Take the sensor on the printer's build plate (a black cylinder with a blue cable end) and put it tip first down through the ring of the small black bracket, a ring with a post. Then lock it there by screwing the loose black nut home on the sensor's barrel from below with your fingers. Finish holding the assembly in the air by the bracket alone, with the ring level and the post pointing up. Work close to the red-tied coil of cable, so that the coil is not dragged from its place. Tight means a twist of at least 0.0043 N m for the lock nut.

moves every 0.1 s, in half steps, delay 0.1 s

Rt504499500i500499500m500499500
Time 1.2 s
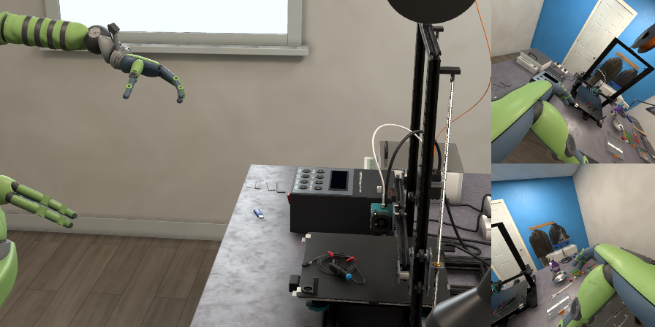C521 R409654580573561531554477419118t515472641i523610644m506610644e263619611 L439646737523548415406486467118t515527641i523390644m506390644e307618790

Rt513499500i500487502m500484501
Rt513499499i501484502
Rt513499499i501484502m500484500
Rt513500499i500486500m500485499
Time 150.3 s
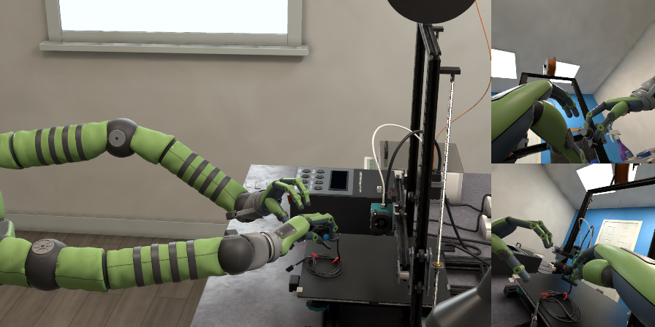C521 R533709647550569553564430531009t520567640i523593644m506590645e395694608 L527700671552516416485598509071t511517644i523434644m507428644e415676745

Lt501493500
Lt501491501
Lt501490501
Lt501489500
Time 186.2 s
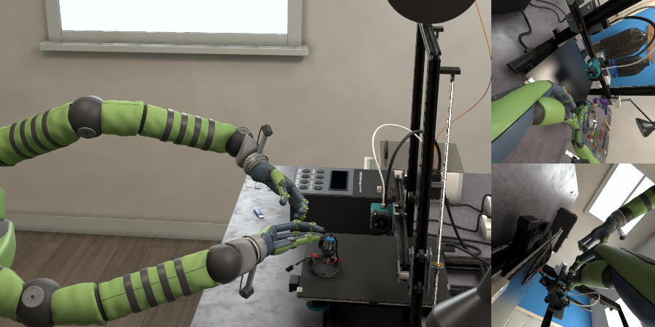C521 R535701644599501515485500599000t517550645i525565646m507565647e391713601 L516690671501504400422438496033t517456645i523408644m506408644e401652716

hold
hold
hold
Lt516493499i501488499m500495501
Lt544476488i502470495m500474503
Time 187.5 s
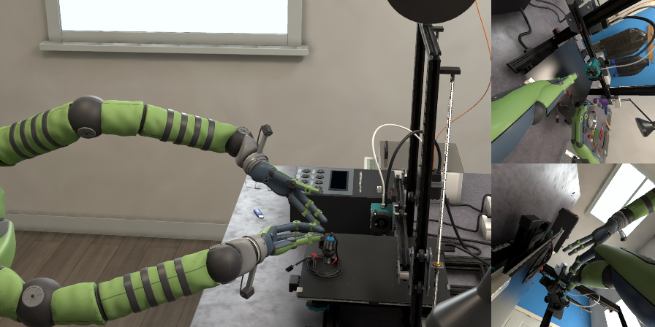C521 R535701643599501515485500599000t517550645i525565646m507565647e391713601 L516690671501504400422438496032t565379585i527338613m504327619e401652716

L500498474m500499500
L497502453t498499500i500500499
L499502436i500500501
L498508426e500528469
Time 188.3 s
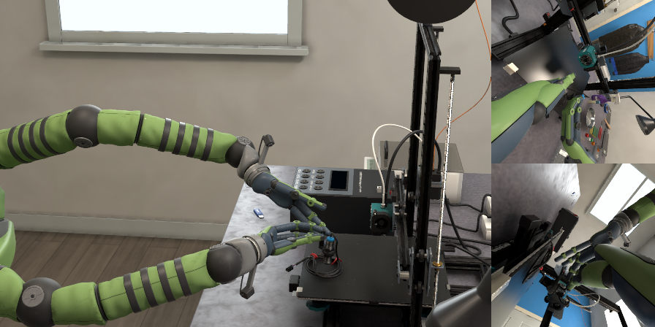C521 R535701643599501515485500599000t517550645i525565646m507565647e391713601 L517693653501505400421439496032t562378585i527336611m504326619e400657709

hold
Li500501501
Li500501501
Li500496495
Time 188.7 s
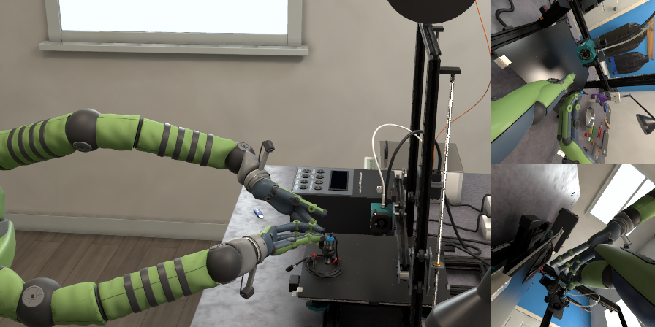C521 R535701643599501515485500599000t517550645i525565646m507565647e391713601 L517693652501505400421439496028t562378585i527343619m504326619e400658709

hold
L498502501
L499510498
L500518497498500501500i500501500
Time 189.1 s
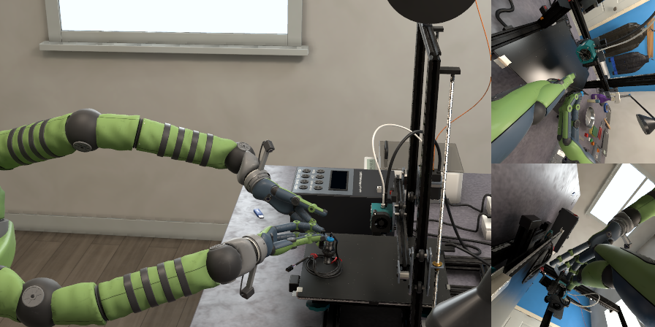C521 R535701643599501515485500599000t517550645i525565646m507565647e391713601 L517694652501505400421439496029t562378585i526341616m504326619e400658709

L499524496
R500498503499502498500 L503522497i501496495
R501498504497504497500 L510516500
R504498507498508494500 L517508504
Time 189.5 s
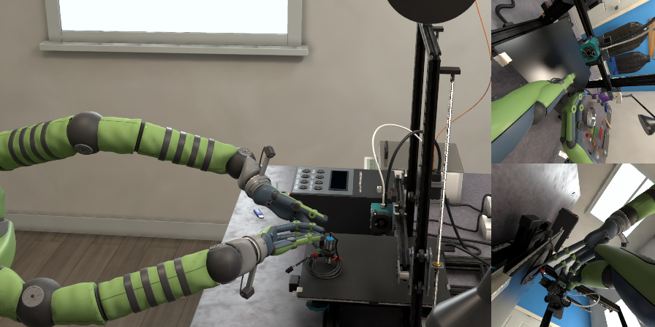C521 R535701643599500514486501599000t517550645i525565646m507565647e391713602 L518698651501504400421438497029t562378585i527342618m504326619e402661709

R508498509498510494500 L519504507
R510500510496512493500 L520500509
R512498511496512493500 L520498509i500501501
R512500511496512493500 L520498509i500497495
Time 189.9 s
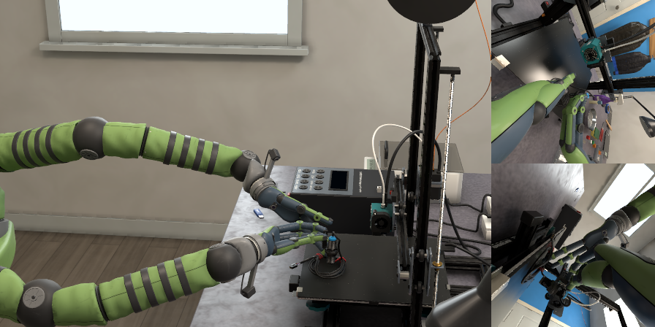C521 R537701644600497508492503600000t517550645i525565646m507565647e391714603 L521698652501504400421438497029t562378585i527342618m504326619e405665712

R510500512496512493500 L519498507
R510500512496512493500 L518498509m500500499
R509500511496512493500 L518498509
R506498508 L515498509
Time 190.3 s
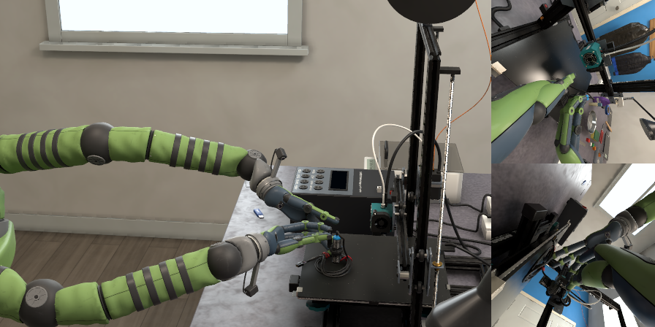C521 R539701646600493503498505600000t517550645i525565646m507565647e392715605 L525698653501504400421438497028t562378585i527341617m504327620e408670716

hold
Lm500499499
hold
Lm500498499
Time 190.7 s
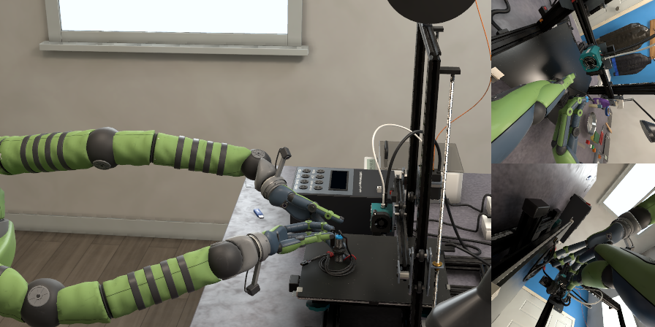C521 R540701646600492500500506600000t517550645i525565646m507565647e392715605 L527698654501504400421438497029t562378585i527341617m504327619e409673718

hold
hold
L492492499501500502500m500499498
L484486500m500500499
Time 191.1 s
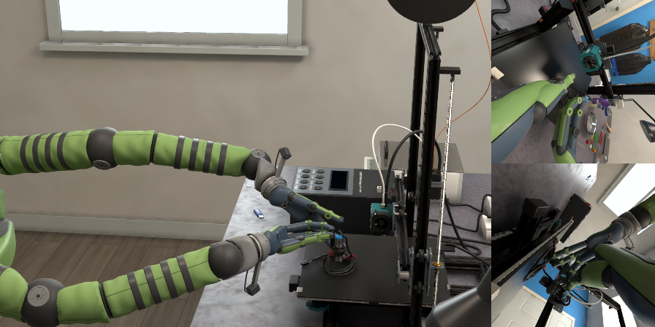C521 R540701646600492500500506600000t517550645i525565646m507565647e392715605 L526698654501504400421438497029t562378585i527341617m504326619e409673718

L478470505m500500498
L474456516m500501500
L468442537m500500501e473436486
L461436556502500499500m500500501
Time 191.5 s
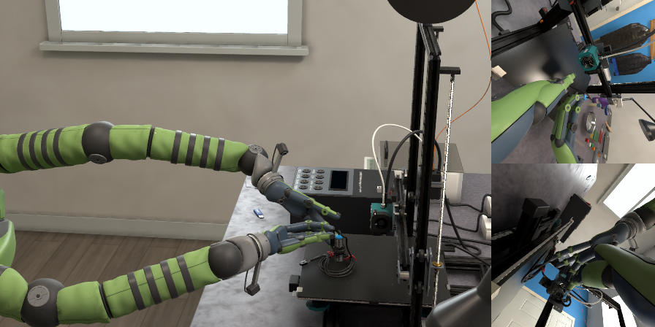C521 R540701646600492500500506600000t517550645i525565646m507565647e392715605 L524694655501504400422438496029t562378585i527341617m504326618e405664715

R498496504 L455436574
R499492506 L452438584
R503490510500502500500 L451440588
R505486512 L451442588e470432517
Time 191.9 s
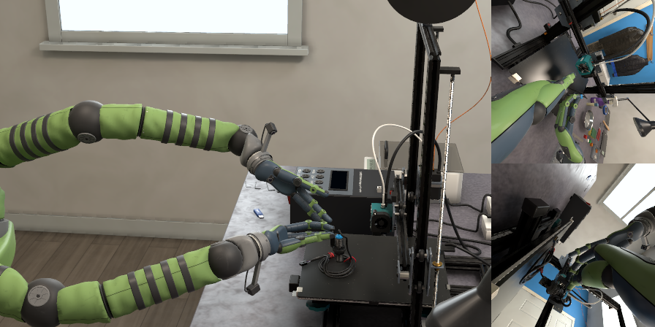C521 R541700647600492500501506600000t517550645i525565646m507565647e393715606 L516683668502505400422438496029t562378585i526341617m504326619e399649716

R507486515 L452444584
R507484515500502500500 L456448578
R506486513 L464456563
R503488510 L473468546
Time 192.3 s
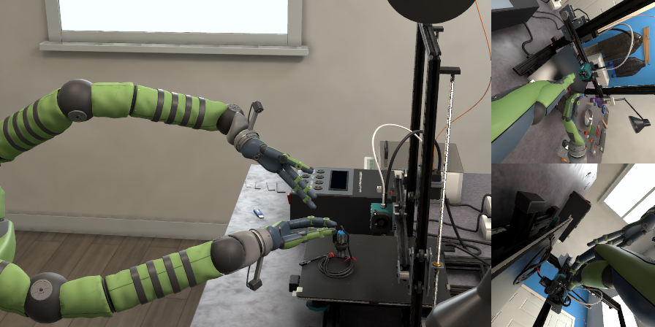C521 R542699649600492499502506600000t517550645i525565646m507565647e394712609 L510675680502505400422438496029t562378585i527341617m504326619e394638719

L483482527
L492490512
hold
hold
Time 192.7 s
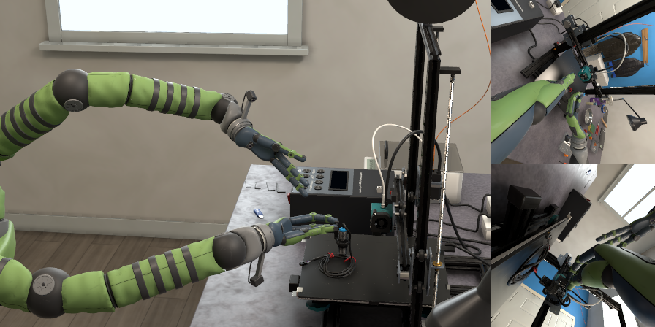C521 R543698649600492499502506600000t517550645i525565646m507565647e394712610 L507672684501505400422438496029t562378585i526341617m504326619e393636720

hold
R497502503
R497506505
R498512507
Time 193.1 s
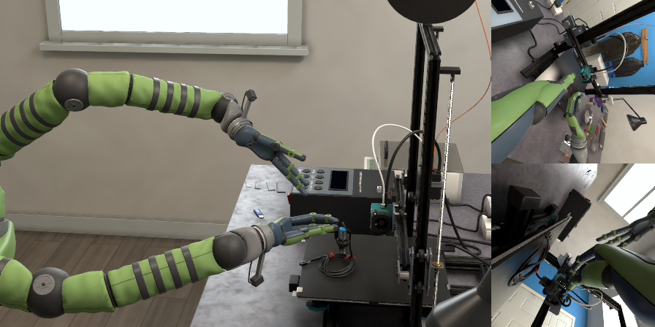C521 R543698650600492499502506600000t517550645i525565646m507565647e394712610 L507672684501505400422438496029t562378585i526341617m504326619e393636720

R498512510
R498508507
hold
hold
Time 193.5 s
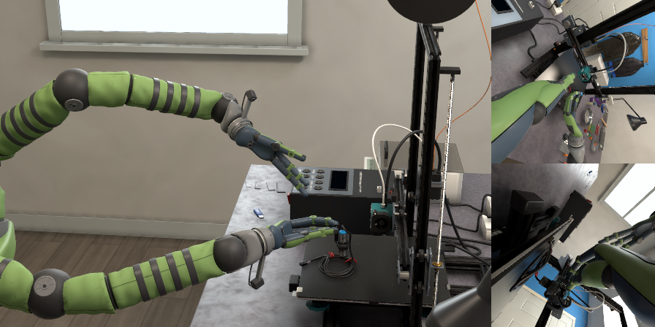C521 R543700651600492499502506600000t517550645i525565646m507565647e394713611 L507672684501505400422438496029t562378585i526341617m504326619e393636720

hold
hold
hold
hold
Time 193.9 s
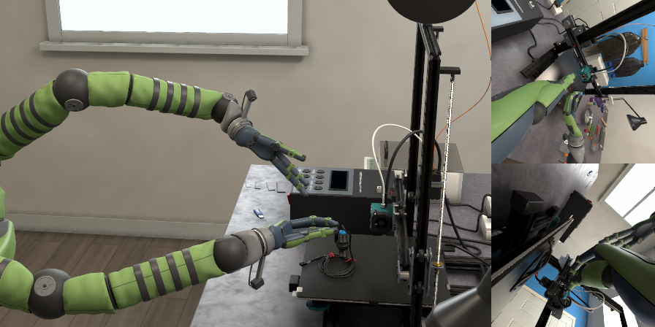C521 R543700651600492499502506600000t517550645i525565646m507565647e394713611 L507672684501505400422438496029t562378585i526341617m504326619e393636720

hold
hold
hold
hold
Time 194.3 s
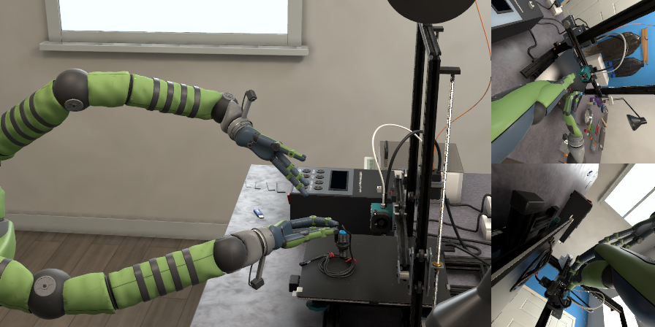C521 R543700651600492499502506600000t517550645i525565646m507565647e394713611 L507672684501505400422438496029t562378585i527341617m504326619e393636720

done
